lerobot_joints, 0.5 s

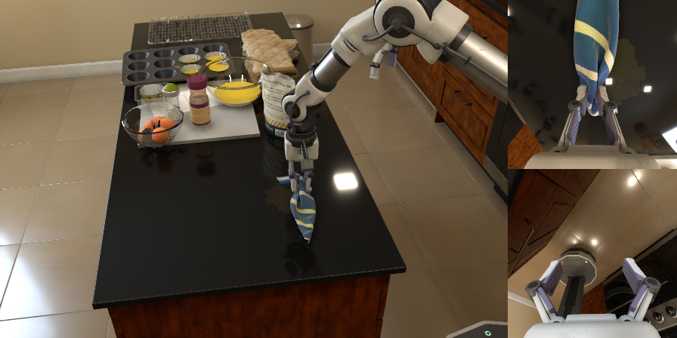R joints 121 0 68 0 -52 0, 679 -248 999, 0 0 -100, 0 -100 0, 96. L joints 124 7 88 -6 -36 129, 608 298 948, 0 0 -100, 78 63 0, 17. Torso joints 710. Camera 50 1151 1725, 51 -63 -58, -79 -61 -3
{"right_j1.pos": 120.7, "right_j2.pos": 0.0, "right_j3.pos": 68.4, "right_j4.pos": 0.0, "right_j5.pos": -52.2, "right_j6.pos": 0.0, "right_grip.pos": 100, "left_j1.pos": 123.9, "left_j2.pos": 6.9, "left_j3.pos": 88.2, "left_j4.pos": -6.3, "left_j5.pos": -35.7, "left_j6.pos": 128.6, "left_grip.pos": 17, "t1.pos": 709.8}

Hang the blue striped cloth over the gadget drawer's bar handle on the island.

{"right_j1.pos": 120.6, "right_j2.pos": 0.0, "right_j3.pos": 68.1, "right_j4.pos": 0.0, "right_j5.pos": -52.3, "right_j6.pos": 0.0, "right_grip.pos": 100, "left_j1.pos": 122.9, "left_j2.pos": 7.8, "left_j3.pos": 85.9, "left_j4.pos": -7.4, "left_j5.pos": -36.7, "left_j6.pos": 128.6, "left_grip.pos": 9, "t1.pos": 709.6}
